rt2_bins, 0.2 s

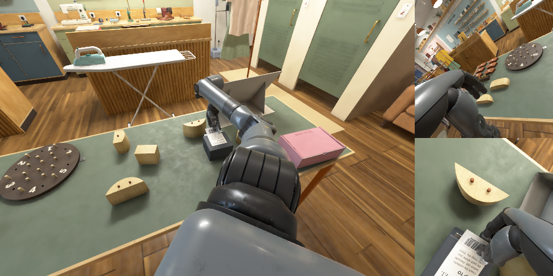R 312 -680 92, -45 56 -69, 43 -54 -72, 0, tips 17 40 122, 24 52 124, 6 50 123, -13 48 121. L 549 185 284, 20 -4 -98, -96 20 -21, 67, tips 17 -5 123, 27 -89 125, 6 -88 124, -16 -89 121. Base. Head -66 43. Camera 83 -76 629, 29 -67 -68, -92 -40 0

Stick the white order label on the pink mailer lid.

0 125 131 141 125 126 128 255 128 128 128 128 128 128 128 128 128 128 128 128 128 128 128 128 128 128 76 128 128 128 128 128 128 128 128 128 128 128 128 128 128 128 128 128
